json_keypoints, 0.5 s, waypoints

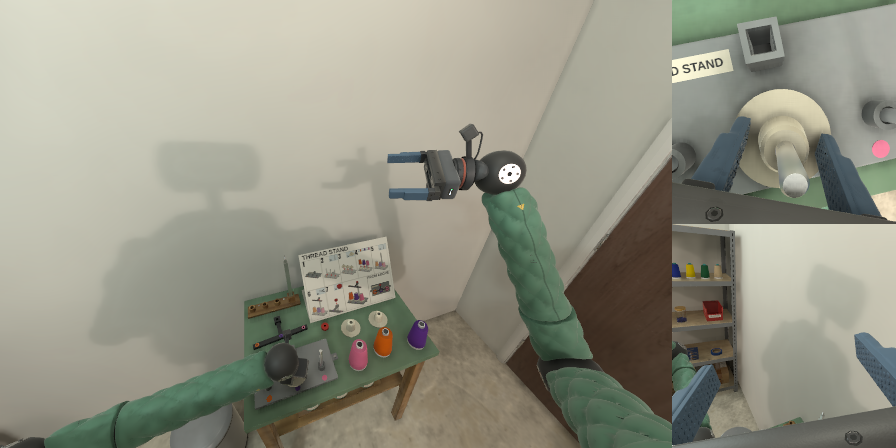R 620 -149 712, 18 98 -7, 94 -15 31, 110. L 531 122 55, 32 -4 -95, -13 -99 -1, 54. Camera 151 -4 886, 84 -3 -54, -4 -100 0
{"right": {"points": [597.5, -266.9, 720.8, 558.8, -139.3, 691.8, 680.5, -159.3, 732.7]}, "left": {"points": [492.9, 126.2, 168.9, 526.1, 84.9, 55.0, 536.0, 158.3, 55.4]}}

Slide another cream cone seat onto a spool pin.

{"right": {"points": [597.1, -266.7, 721.0, 558.4, -139.1, 692.0, 680.1, -159.1, 733.0]}, "left": {"points": [522.9, 117.6, 215.2, 553.6, 75.2, 101.0, 566.1, 148.2, 101.3]}}
